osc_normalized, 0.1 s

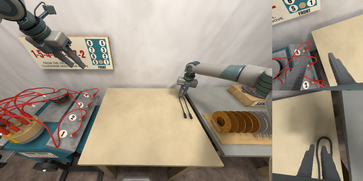R 702 -374 36, 0 0 -100, -34 -94 0, 17. L 579 298 368, 46 -10 -88, -21 -98 1, 56. Base. Head 0 40. Camera 141 0 572, 76 0 -65, 0 -100 0

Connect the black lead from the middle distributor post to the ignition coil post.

[0.002, -0.003, -0.029, 0.000, 0.000, 0.000, 0.73, 0.000, 0.000, 0.000, 0.000, 0.000, 0.000, 0.12, 0.000, 0.000, 0.000, 0.000, 0.000]
